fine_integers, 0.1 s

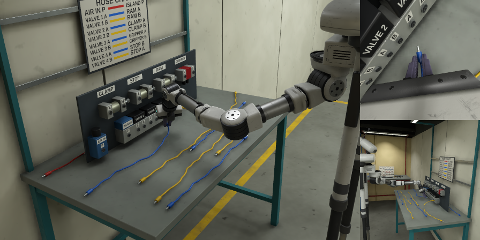R 905 80 50, 39 -32 -87, -63 -78 0, 12. Base. Camera -54 1337 769, 53 -75 -41, -83 -56 -4
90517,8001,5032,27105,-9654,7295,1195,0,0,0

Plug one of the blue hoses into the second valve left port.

90566,8772,5632,28154,-7467,7575,0,4,1,0
